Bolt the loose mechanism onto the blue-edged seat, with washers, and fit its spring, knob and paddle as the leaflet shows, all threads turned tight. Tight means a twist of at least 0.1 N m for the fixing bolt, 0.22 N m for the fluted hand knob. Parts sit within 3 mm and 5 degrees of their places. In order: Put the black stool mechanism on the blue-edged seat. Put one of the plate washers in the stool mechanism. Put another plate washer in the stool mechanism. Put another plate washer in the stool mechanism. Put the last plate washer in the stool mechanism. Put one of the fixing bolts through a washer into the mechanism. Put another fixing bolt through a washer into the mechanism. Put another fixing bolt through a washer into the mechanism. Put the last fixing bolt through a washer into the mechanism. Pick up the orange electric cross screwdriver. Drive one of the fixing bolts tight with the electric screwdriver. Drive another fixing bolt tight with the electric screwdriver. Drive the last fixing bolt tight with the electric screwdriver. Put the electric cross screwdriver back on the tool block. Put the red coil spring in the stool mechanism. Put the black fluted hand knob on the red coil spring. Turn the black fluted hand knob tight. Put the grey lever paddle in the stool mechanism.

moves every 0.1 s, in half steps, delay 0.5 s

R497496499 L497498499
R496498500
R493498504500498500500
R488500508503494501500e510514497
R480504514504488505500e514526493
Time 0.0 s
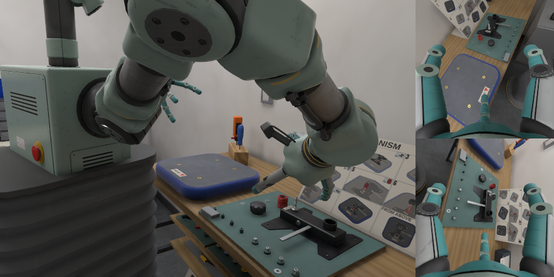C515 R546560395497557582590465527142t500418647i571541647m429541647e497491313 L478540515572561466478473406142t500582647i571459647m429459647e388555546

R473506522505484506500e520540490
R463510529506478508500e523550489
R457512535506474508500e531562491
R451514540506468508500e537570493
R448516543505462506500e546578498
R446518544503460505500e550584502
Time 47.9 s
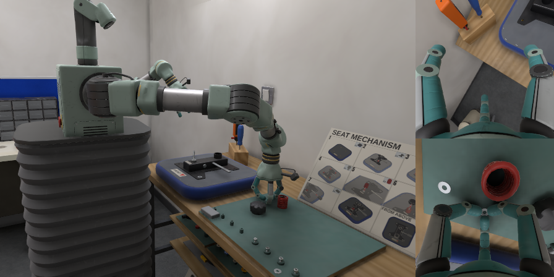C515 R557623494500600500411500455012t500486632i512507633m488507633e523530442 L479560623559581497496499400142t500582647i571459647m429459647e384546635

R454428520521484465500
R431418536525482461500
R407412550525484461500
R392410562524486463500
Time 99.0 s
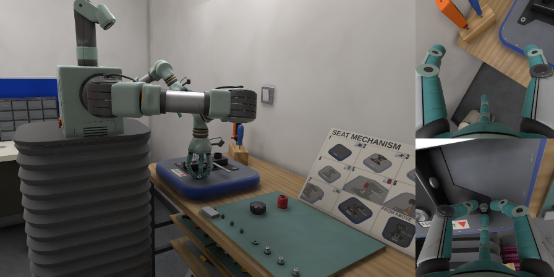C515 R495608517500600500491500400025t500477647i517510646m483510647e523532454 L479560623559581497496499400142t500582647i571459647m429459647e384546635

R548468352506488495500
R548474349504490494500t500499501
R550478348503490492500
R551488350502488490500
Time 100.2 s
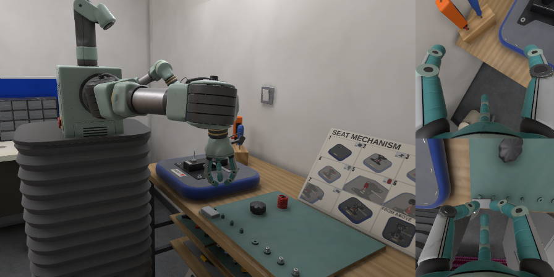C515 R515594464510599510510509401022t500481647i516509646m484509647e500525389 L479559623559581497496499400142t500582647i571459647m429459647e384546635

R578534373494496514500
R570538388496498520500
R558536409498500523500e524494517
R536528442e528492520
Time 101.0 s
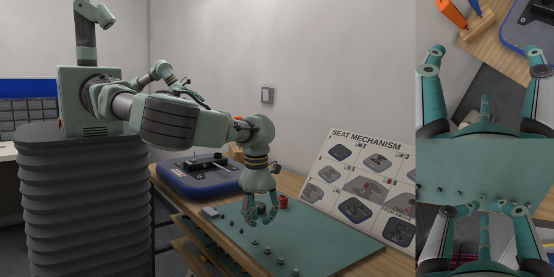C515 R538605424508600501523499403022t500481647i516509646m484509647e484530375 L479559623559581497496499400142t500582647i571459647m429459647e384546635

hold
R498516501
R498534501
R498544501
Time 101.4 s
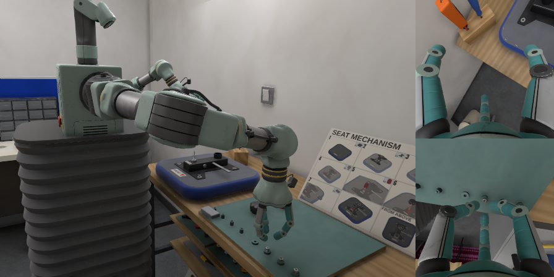C515 R543609417500600500523500403022t500481647i516509646m484509647e487529377 L479559623559581497496499400142t500582647i571459647m429459647e384546635

R498542501
R498536501499500498500
R496528500
R496518500
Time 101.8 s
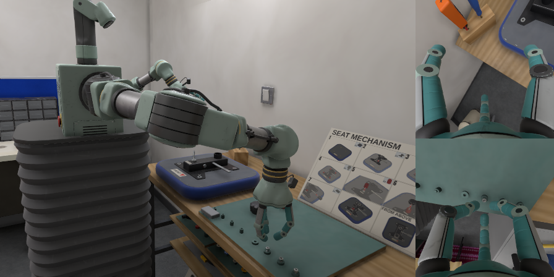C515 R543609416500600501523501403022t500481647i516509646m484509647e487529377 L479559623559581497496499400142t500582647i571459647m429459647e383546635

hold
hold
Rt500504500i497499500m504498500
R498498501t500505500i496498500
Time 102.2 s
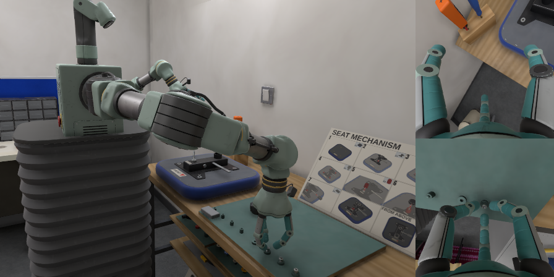C515 R543616417500600500523500403022t500481647i516509646m484509647e489531379 L479559623559581497496499400142t500582647i571459647m429459647e384546635

Rt500505500m505498500
Rt500504500i496498500m504498500
Rt500503499i497498499m504498498
Rt500510495i489493494m512493493
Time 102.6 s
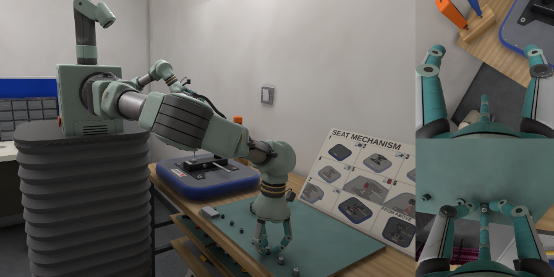C515 R543618417500600500523500403022t500481647i516509646m484509647e490531379 L479559623559581497496499400142t500582647i571459647m429459647e383546635

Rt500506497i493496496m508496496
Rm506497497
Rt500505498m506496497
Rt500506497i493496496m507495496
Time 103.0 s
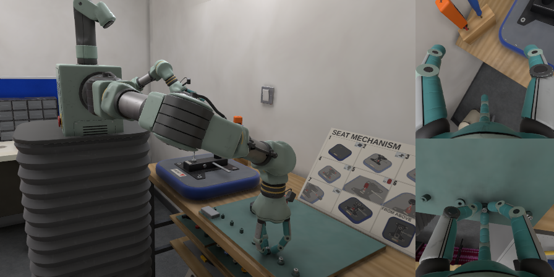C515 R543619417500600500523500403012t500486647i513507646m488507647e490531379 L479559623559581497496499400142t500582647i571459647m429459647e383546635

Rt500507497i492495496m508495496
Rt500508496i491494495m510494495
Rt500509496i490494494m511494494
Rt500509495i489493493m512493493
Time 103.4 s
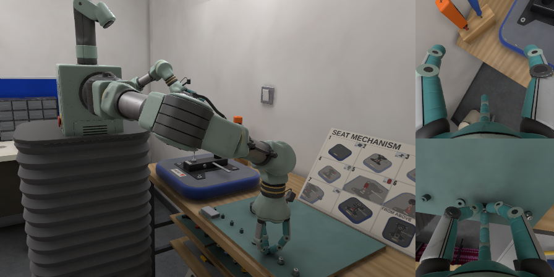C515 R543619417500600500523500403007t500488646i510506645m491505645e490531379 L479559623559581497496499400142t500582647i571459647m429459647e383546635

hold
hold
R497496504t500508496i490494494m511493493
hold
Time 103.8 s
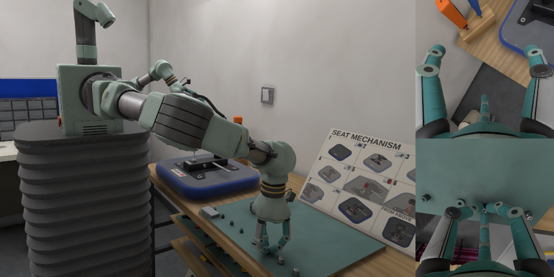C515 R543619417500600500523500403006t500489646i510506645m491505646e490531379 L479559623559581497496499400142t500582647i571459647m429459647e384546635

Rt500509496i489493494
hold
hold
R498484501
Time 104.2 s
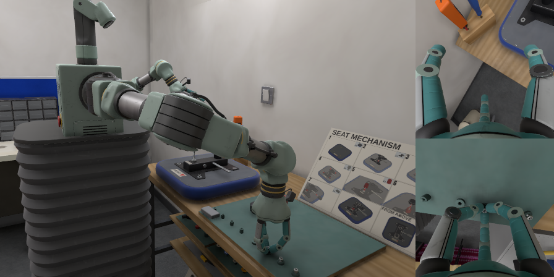C515 R543619417500600500523500403006t500489645i509506645m491505646e490531379 L479559623559581497496499400142t500582647i571459647m429459647e384546635

R497470504t500507496i491494494m510493494
R495458509502498490500t500506497i492494495m509494495
R492454520506496479500t500505497i493495495m508495495
R488452548507494470500t500506497i493495496
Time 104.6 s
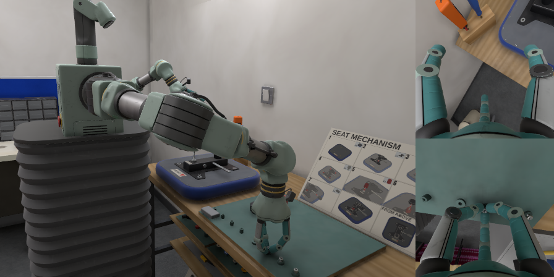C515 R543619417500600500523500403006t500489646i510506645m491506646e490531379 L479559623559581497496499400142t500582647i571459647m429459647e384546635

R484446581508492462500m508495496
R481442612508492462500t500508496i491495495m509495495
R479440629507494465500m509494495
R478440640507494470500
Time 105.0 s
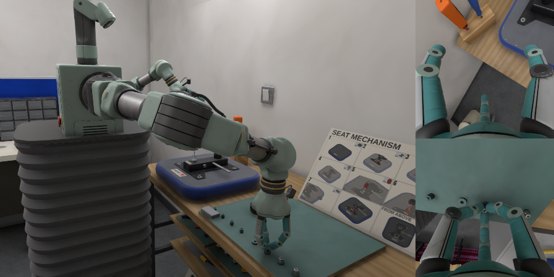C515 R543616417501600500523500403006t500489646i510506645m491505646e489531378 L479559623559581497496499400142t500582647i571459647m429459647e384546635

R477442643507494474500e560480549 Le503500501
R475444644507494479500e572476560
R472446643508496480500e579468575
R469446642507496483500e584466590
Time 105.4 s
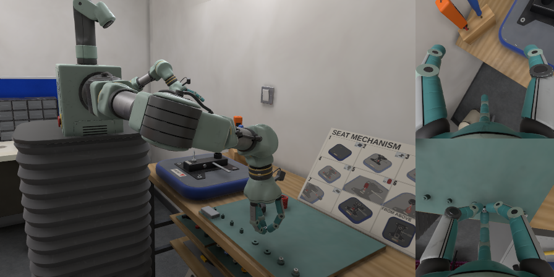C515 R542608427518598504527499404006t500488646i510505645m491505646e485530375 L479559623559581497496499400142t500582647i571459647m429459647e383546635

R469448645508496485500
R466450644507496488500
R464452645508496489500
R459454643509494491500
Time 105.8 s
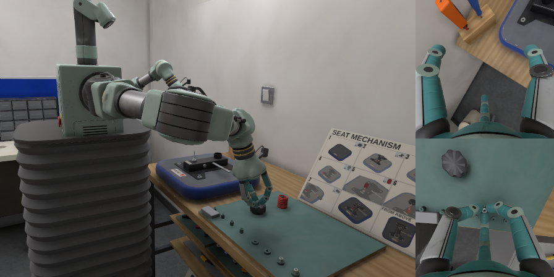C515 R539600449532594508530498405006t500489646i510506645m491505646e492528381 L479560623559581497496499400142t500582647i571459647m429459647e384546635

R452456642511494495500
R443460637513494498500
R435462635514494502500e546476631
R423468629515494508500
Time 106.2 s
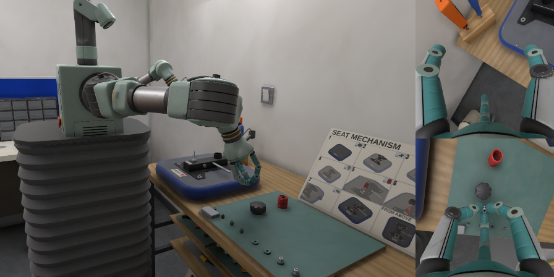C515 R535592471540591513531499405006t500489646i510506645m491505646e504523395 L479560623559581497496499400142t500582647i571459647m429459647e383546635

R415470622518492514500
R406474617519492520500i491494495m509495495
R402474613519492526500
R399474612518494527500
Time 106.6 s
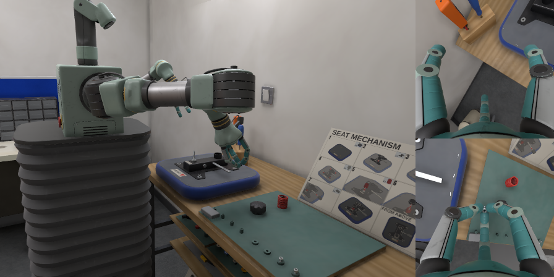C515 R529585493543589518534503406006t500489646i510506645m491505646e515519414 L479560623559581497496499400142t500582647i571459647m429459647e383545635

R401476611514496529500
R400482614509496527500
R397494613502498526500
R395510607492498524500
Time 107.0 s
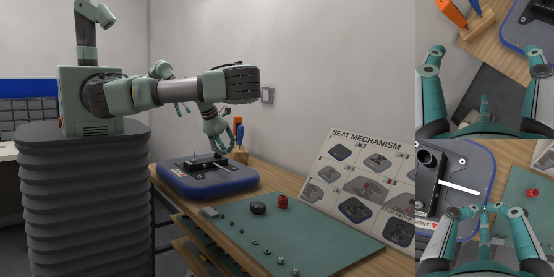C515 R517581513537589527537512408006t500489646i510506645m491505646e520517432 L479560623559581497496499400142t500582647i571459647m429459647e383546635

R391530600484500521500
R393554590477502520500
R398574579469502519500
R415594562464504518500
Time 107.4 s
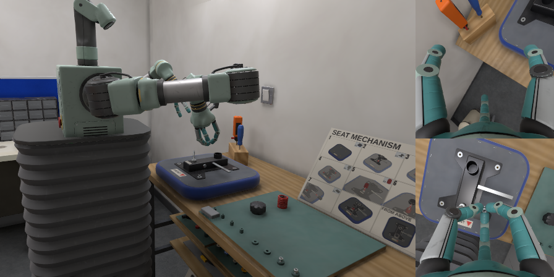C515 R501578530524591535536525410006t500489646i510505645m491505646e522518449 L479560623559581497496499400142t500582647i571459647m429459647e383546635

R432602547461502517500
R454598529465502515500
R473584518470502512500
R487556506481502507500
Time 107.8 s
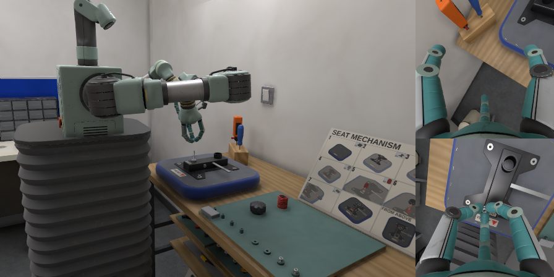C515 R485581547512595529534523409006t500489646i510505645m491505646e519521474 L479560623559581497496499400142t500582647i571459647m429459647e383546635

R494530501
hold
Rm508495495
hold
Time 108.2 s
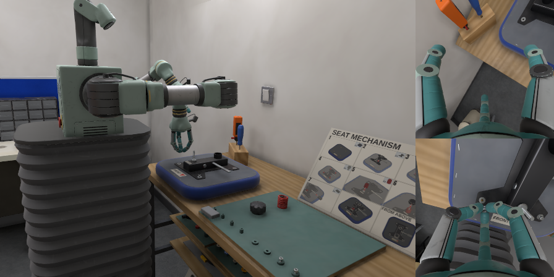C515 R473596555503600509531508405006t500489646i510505645m491505646e512529493 L479560623559581497496499400142t500582647i571459647m429459647e384546635

R499498498500500500500
hold
hold
R498506496
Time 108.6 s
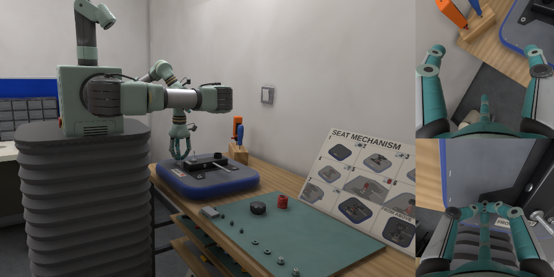C515 R472604556500600501530500404006t500489646i510505645m491505646e509533498 L479560623559581497496499400142t500582647i571459647m429459647e384546635

R498514496
R498520496
R498520496
hold
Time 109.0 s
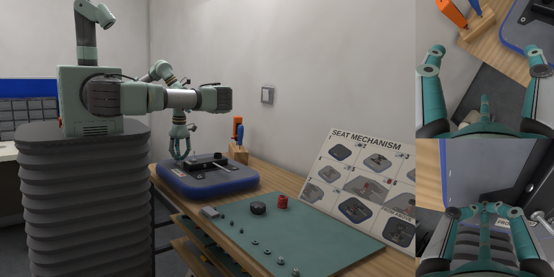C515 R472604556500600500530500404006t500489646i510505645m491505645e509533498 L479560623559581497496499400142t500582647i571459647m429459647e384546635

hold
hold
hold
hold
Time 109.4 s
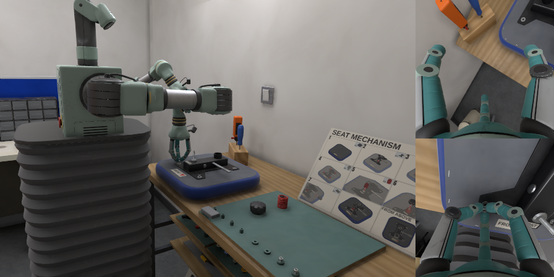C515 R471606556500600500530500405006t500489646i510505645m491505645e509535498 L479560623559581497496499400142t500582647i571459647m429459647e384546635

R501500497
R502500495
hold
hold
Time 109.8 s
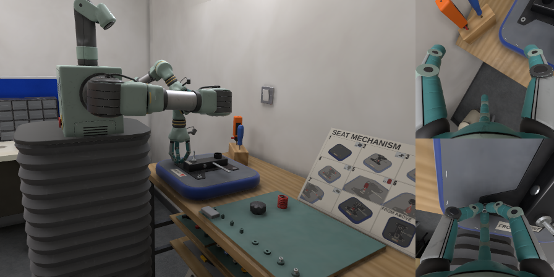C515 R471607556500600500530500405006t500489646i510505645m491505645e509536498 L479560623559581497496499400142t500582647i571459647m429459647e384546635

hold
R498498496
Ri493497496m508496495
Rt500505498i494497497m508496496
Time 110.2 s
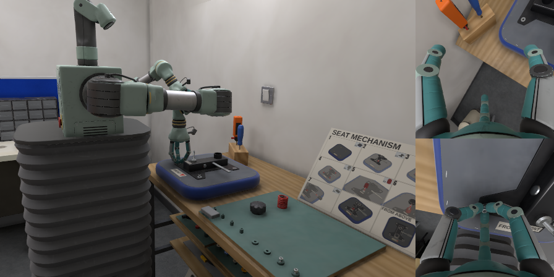C515 R471607556500600500530500404006t500489646i510505645m491505645e509536498 L479560623559581497496499400142t500582647i571459647m429459647e384546635

Rt500504498i494498497m507497496
R499500498i495498497m506497497
R497502499m505497497
R498502496t500503499i496498498m504498498
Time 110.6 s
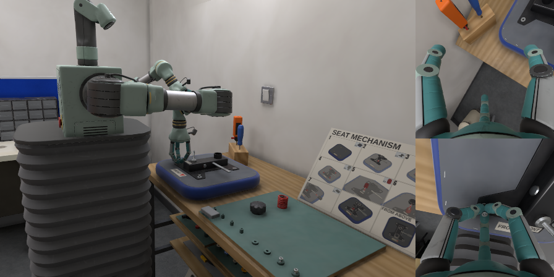C515 R472608556500600500530500404001t500491645i507503644m493504644e509536497 L479560623559581497496499400142t500582647i571459647m429459647e384546635

hold
R499500494t500502499i496498498
R500502496
R501502497t500501499i497499498m503498498
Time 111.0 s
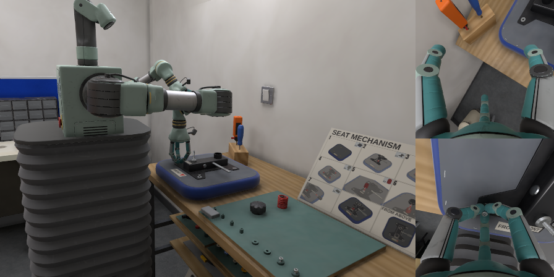C515 R472608556500600500530500404001t500491645i508504644m493504644e509536497 L479560623559581497496499400142t500582647i571459647m429459647e384546635

Rt500501500i498499499m503498499
Ri497498498m503498498
R498502496t500503499i495497497m505497497
Ri494497497
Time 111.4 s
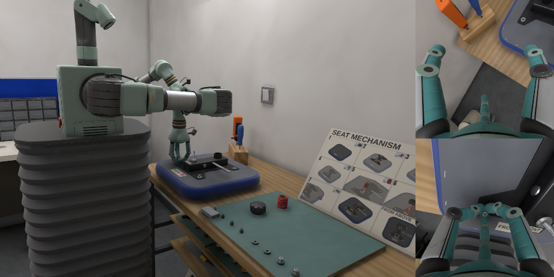C515 R472608556500600501530500404001t500491645i508504644m493504645e509536497 L479560623559581497496499400142t500582647i571459647m429459647e384546635

Rt500502499i495498498
Ri496498498m504498498
hold
Rt500501500
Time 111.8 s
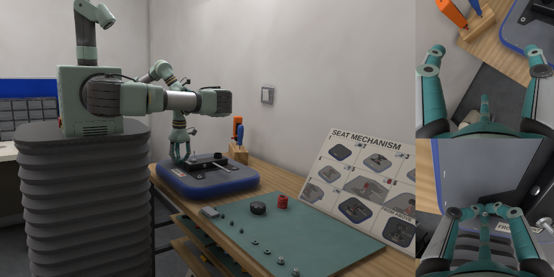C515 R472608556500600501530500404001t500491645i508504644m493504645e509536497 L479560623559581497496499400142t500582647i571459647m429459647e384546635

hold
hold
R498500496m503498498
R498498496i497499499m502499499
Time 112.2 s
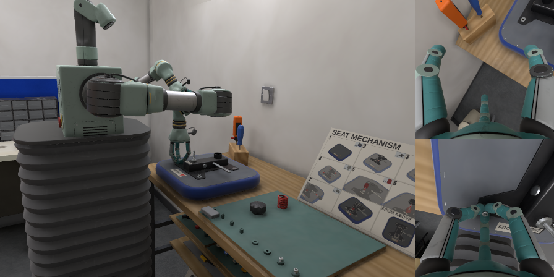C515 R472608556500600501530501404001t500492644i508504644m493504644e509536497 L479560623559581497496499400142t500582647i571459647m429459647e384546635

Rt500501500i499500500m501499500
Rt500499500i501500500m499500500
Rt500498500i502501500m498501500
Rt500496500i503501500m497502500
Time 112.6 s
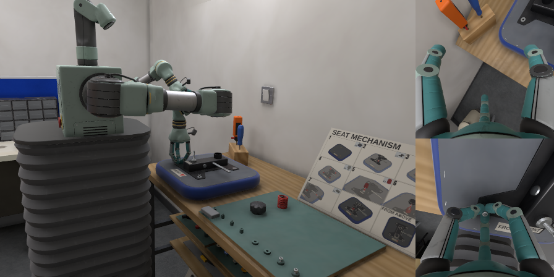C515 R472608556500600501530501404001t500492645i508504644m493504645e509536497 L479560623559581497496499400142t500582647i571459647m429459647e384546635

Rt500495500i504502500m496502500
Rt500493501i508505501m492505501
Rt500493501i506504501m492505501
Rt500495501m494503501
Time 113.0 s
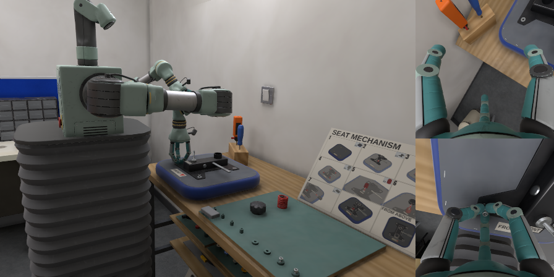C515 R472608556500600500530500404003t500491645i509505645m492505645e509536497 L479560623559581497496499400142t500582647i571459647m429459647e384546635

Rt500497501i502501501m497501501
hold
hold
R500470496505500497500t500502500i499499500m501499500
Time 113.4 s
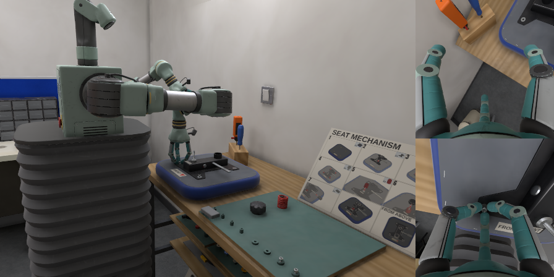C515 R472608556500600500530500404015t500485645i514508645m487508645e509536497 L479560623559581497496499400142t500582647i571459647m429459647e384546635

R504440494511500495500t500505498i494497498m505497498
R513406485523502489500t500509496i490495495m510495495
R527386473532502484500t500499501i501501501m499501501
R548382457539502481500t500496502
R566386443542502477500
R583400428540502478500
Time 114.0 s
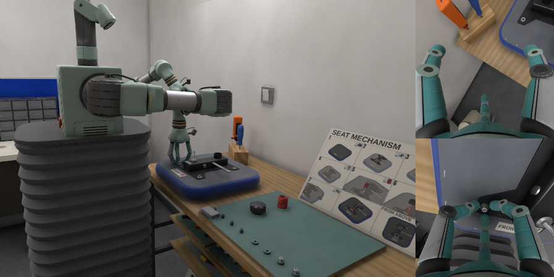C515 R472608556500600501530500405023t500481647i517509646m483510646e509536497 L479560623559581497496499400142t500582647i571459647m429459647e384546635

R594416418535502481500
R603432409529502481500
R605444401522502482500
R604458395514502482500
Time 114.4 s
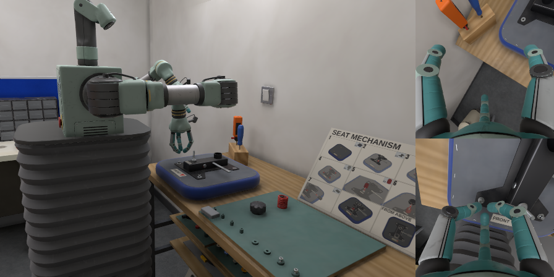C515 R475593553507599515529512405016t500483646i514508645m486508645e514526490 L479560623559581497496499400142t500582647i571459647m429459647e384546635

R602468390507500483500
R597480383498500483500
R591490377492502484500
R585500374484502486500
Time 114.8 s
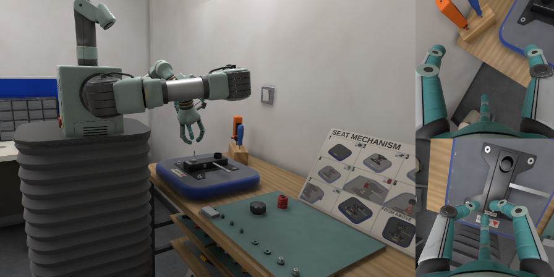C515 R489579543518592534530527409022t500481647i516510647m483510647e521518467 L479560623559581497496499400142t500582647i571459647m429459647e384546635

R580512372480504486500
R574522370475504486500
R570530370472504485500
R565538370472506485500
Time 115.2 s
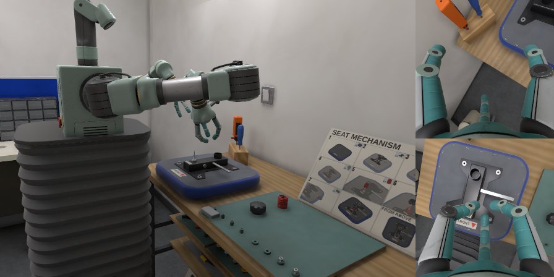C515 R505573527526588539533530410022t500481647i516510647m483510647e522516442 L479560623559581497496499400142t500582647i571459647m429459647e383546635

R563542369473506486500
R559544366475506490500
R554546364477504494500
R550546362480504496500
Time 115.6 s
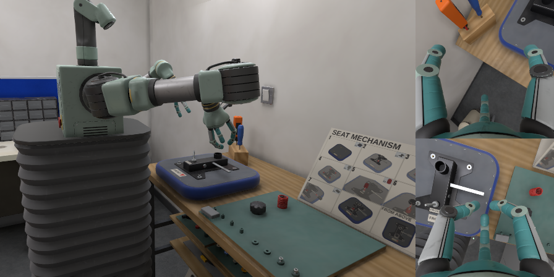C515 R519574508534589531533519408022t500481647i516510647m483510647e518515422 L479560623559581497496499400142t500582647i571459647m429459647e383546635

R546546362482504500500
R542546359486504503500
R539544358487504506500
R534544356491502509500
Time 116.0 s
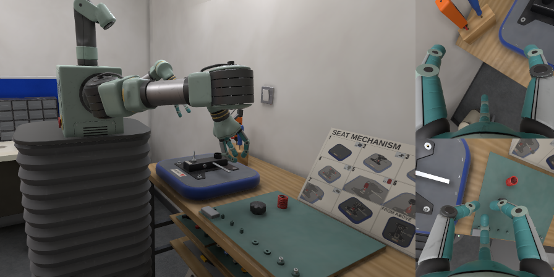C515 R529581488541590518532504405022t500481647i516510647m483510647e512518408 L479560623559581497496499400142t500582647i571459647m429459647e383546635

R532542357492502511500
R530540356494502514500
R529540354495502516500
R529540354494502521500
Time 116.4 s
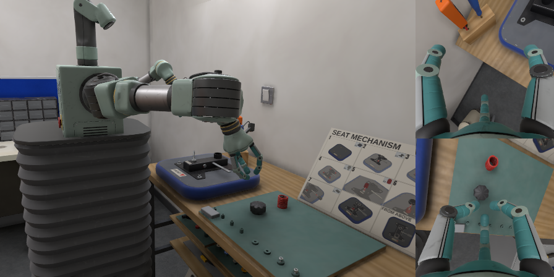C515 R537588467542591508530494405022t500481647i516510647m483510647e503523393 L479559623559581497496499400142t500582647i571459647m429459647e383546635

R529540354496502524500
R526540358497502530500
R525540365500502536500
R520540386498502541500
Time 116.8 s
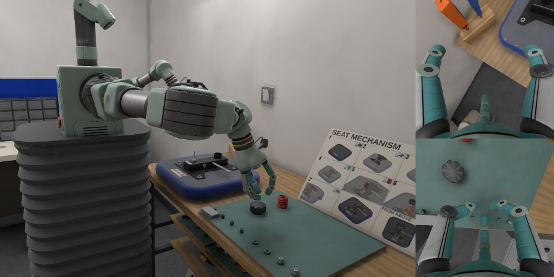C515 R542595445537593503529492405022t500481647i516510647m483510647e491528380 L479559623559581497496499400142t500582647i571459647m429459647e383546635

R515536412499502543500
R510524448499500534500e545490532
Re531492523
hold
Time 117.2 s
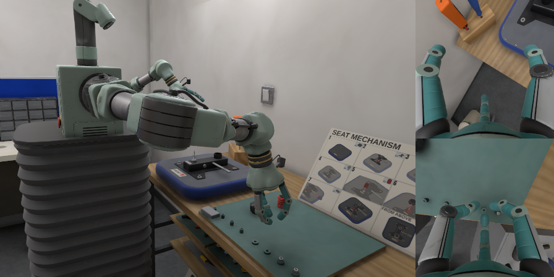C515 R547602423525597501529493405022t500481647i516510647m483510647e483530374 L479559623559581497496499400142t500582647i571459647m429459647e384546635

R496498497
hold
hold
hold
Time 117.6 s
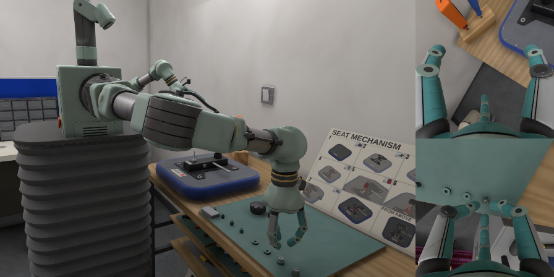C515 R549608407504600500529499404022t500481647i516510647m483510647e486530376 L479559623559581497496499400142t500582647i571459647m429459647e384546635

hold
R497496504
R497494504
hold
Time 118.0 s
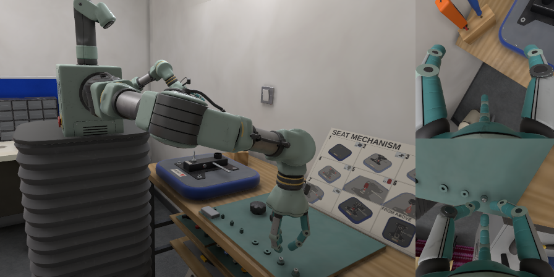C515 R549609406500600500530500405022t500481647i516510647m483510647e488530377 L479559623559581497496499400142t500582647i571459647m429459647e383545635

hold
hold
hold
R496516502
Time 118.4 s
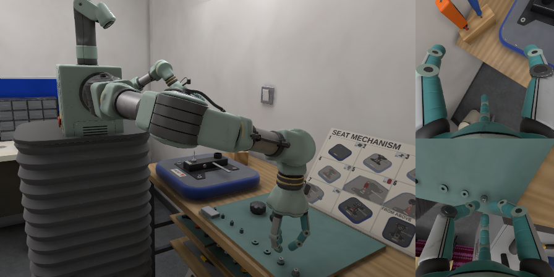C515 R549609406500600500530500405022t500481647i516510647m483510647e488530377 L479559623559581497496499400142t500582647i571459647m429459647e383545635

R496534502
R496544500
R496542500
R497536499
R497530499
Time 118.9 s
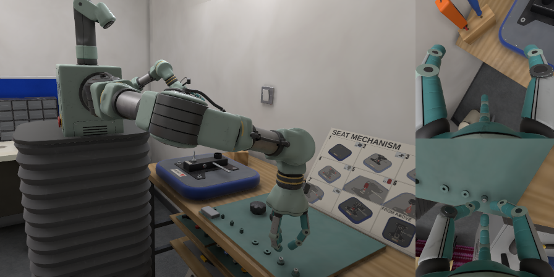C515 R549608407500600500530500405022t500481647i516510647m483510647e488530377 L479559623559581497496499400142t500582647i571459647m429459647e383545635

hold
hold
hold
Rt500505500i496498500m504498500
